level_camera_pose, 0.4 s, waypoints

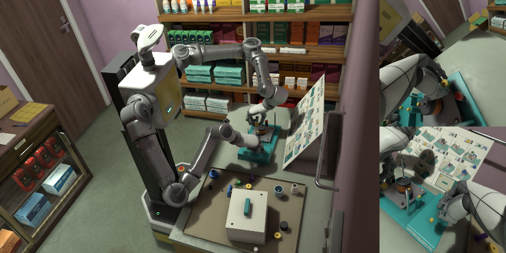R 118 1106 1059, 14 95 26, 98 -9 -19, 5, tips 17 40 134, 26 61 136, 7 60 135, -11 44 71. L 163 1116 1252, -1 100 -1, 94 0 -34, 18, tips 16 -34 134, 25 -68 135, 6 -68 135, -11 -44 65. Base. Camera 1168, -12 65 75, 98 18 0
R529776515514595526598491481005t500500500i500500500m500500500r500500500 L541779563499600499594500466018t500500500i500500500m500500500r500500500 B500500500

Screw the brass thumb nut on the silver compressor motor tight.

R529780515512596527598493481013i500499499m500517507 L541779563499600500591501458019t500501500i500499500m500499500r500500501
